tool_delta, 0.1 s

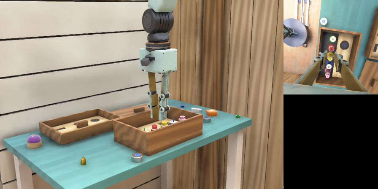R 55 363 1173, 0 100 1, -66 -1 75, 31. Base. Camera 484, -1 24 97, 100 2 0

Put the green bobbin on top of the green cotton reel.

R449494492500500500500 B500500500
